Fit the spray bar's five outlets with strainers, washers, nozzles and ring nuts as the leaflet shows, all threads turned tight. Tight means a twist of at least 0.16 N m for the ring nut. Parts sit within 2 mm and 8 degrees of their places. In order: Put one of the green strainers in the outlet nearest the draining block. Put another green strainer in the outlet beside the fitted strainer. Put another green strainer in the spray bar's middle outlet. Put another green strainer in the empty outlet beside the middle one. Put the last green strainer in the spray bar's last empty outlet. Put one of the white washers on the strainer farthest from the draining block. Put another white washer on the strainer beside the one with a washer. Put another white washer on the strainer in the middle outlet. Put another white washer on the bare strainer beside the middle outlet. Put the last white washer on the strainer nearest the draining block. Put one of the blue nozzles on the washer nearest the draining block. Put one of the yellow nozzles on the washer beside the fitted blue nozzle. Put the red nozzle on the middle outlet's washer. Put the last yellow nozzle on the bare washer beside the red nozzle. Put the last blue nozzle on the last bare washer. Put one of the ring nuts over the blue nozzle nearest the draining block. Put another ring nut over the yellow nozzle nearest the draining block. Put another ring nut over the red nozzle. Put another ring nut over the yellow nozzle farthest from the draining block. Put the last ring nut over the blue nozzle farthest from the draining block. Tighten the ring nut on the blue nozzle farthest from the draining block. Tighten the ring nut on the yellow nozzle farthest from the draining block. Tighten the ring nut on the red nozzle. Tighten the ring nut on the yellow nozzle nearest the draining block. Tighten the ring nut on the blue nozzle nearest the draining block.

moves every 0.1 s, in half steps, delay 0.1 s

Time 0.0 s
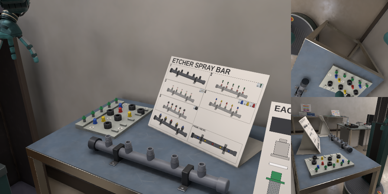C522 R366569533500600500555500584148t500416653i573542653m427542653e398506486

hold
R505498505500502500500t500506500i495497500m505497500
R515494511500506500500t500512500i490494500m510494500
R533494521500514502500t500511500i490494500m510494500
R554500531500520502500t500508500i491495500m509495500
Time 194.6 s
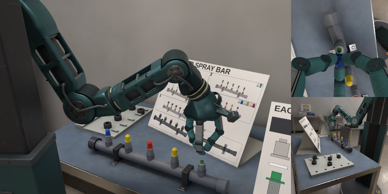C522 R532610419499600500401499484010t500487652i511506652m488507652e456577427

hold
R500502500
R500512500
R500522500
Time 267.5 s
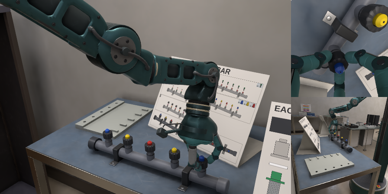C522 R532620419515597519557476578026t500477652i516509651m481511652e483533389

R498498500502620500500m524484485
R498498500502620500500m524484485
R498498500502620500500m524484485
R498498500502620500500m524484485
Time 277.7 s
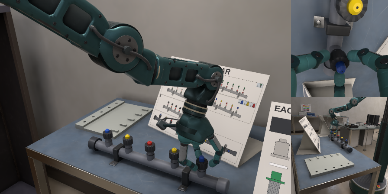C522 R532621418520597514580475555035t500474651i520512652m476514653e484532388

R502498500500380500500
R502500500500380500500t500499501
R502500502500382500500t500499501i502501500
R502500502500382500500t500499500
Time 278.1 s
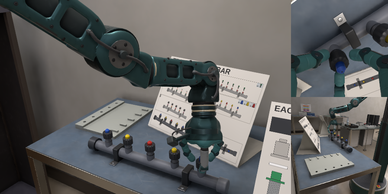C522 R532621418499597525497475597039t500473652i523514652m475514653e482534388

R502500502500380498500t500499500
R502500502500380498500t500499500
R503500503500382500500
R503500503500382500500
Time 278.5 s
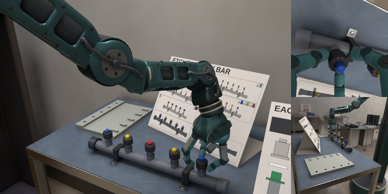C522 R532620419480597515423476559040t500472652i524514652m475514653e478538386

R500500502502382500500
R500502502502384500500
R500502502502416498500
R502500500500462498500
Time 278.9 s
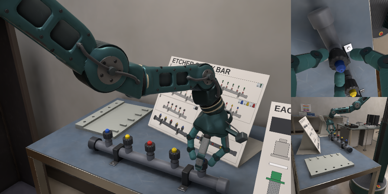C522 R532621419476597494406475478040t500471652i524514652m475514653e477540384

hold
hold
Rm501500500
R500500500500502500500t500505500i496498500m505497500
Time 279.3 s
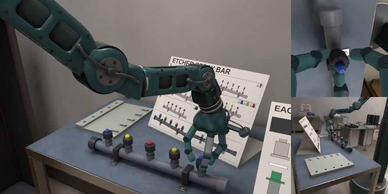C522 R533621419478597490410476463040t500471652i524514652m475514653e476541384

R500500500500512500500
R500500498500550502500t500505500i496498500m505497500
R497500497500590502500t500505500i496498500m505497500
R497500495500612500500t500499500i496498500m505497500
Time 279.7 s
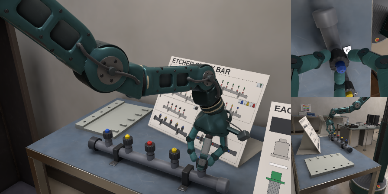C522 R532621419476597494406476478032t500475653i521512652m480512653e477540384

R497500495500618498500t500499499i496498500m501499499
R495500495498620498500t500508497i493496497m508495496
R497500497498620500500t500517493i486492492m518490490
R498500498500620500500t500523490i480488487m526484484
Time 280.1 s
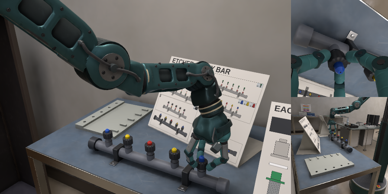C522 R532621418481597514421476556029t500475653i517510652m480511653e477539385

R498500498500618500500m526484483
R498498500500620500500m526484483
R498498500500620502500m525484484
R498498500500620502500m525484484
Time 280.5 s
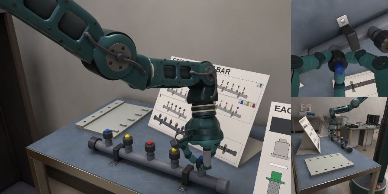C522 R532621419502597524505476597026t500477652i516509651m481511653e481535388

R496498501500620502500m525484484
R496498501500620502500i481489489m525484484
R496498501502620502500m525483484
R496498501502620500500m525483484
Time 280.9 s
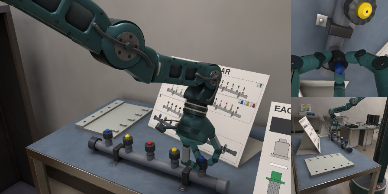C522 R532621419520597513578476557026t500477652i516509651m481511653e485531389

R496500501502620500500m525483484
R498500500502620500500m525483484
R498500500502620500500m525483483
R498500500502620500500m525483483
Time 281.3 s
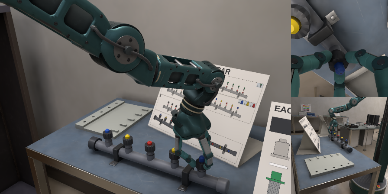C522 R533621419524597493594475476026t500477652i517510651m481511653e484532388

R498500500502620500500m525483483
R498500500502620500500i480489488m525483483
R498498500502622498500i480489488m525482484
R498498502502622498500t499520491i480489488m525482483
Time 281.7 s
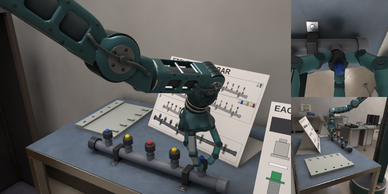C522 R532621418509597477541475412026t500477652i517510652m482510652e482535385

R502498502501622496500t499520491i478488487m523483484
R504498501501620496500t499520491m522484485
R506500501501616496500i476487486m521484486
R512500497501578496500i474485485m517487488
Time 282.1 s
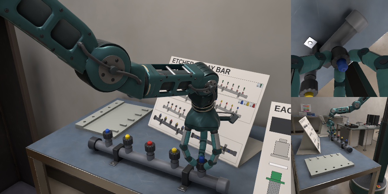C522 R531621419490597477468475409025t500478652i521512653m487508651e478540383

R515498495499534494500i473484484m514489490
Ri472483484m513490491
Ri471482482m514489490
R510498492i472483482m515489490
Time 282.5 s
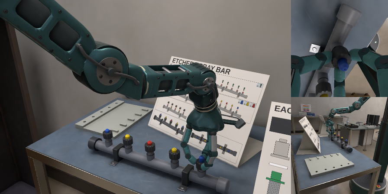C522 R531621420483597482438475425024t500479652i522513653m487507650e477540383

R510498492500508498500i473483483m515489490
R510498492500514498500t500518492i473483484m515490491
R510498492500512498500i473483484m515490491
Ri472482482m516490490
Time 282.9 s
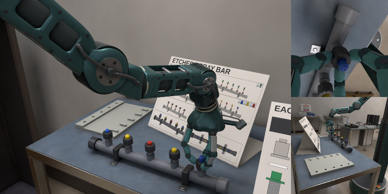C522 R531621420482597483434476429024t500479652i522513653m487508651e477541383

Ri472481482m516490490
R509500494i472482482
Ri473482483
Ri474482483
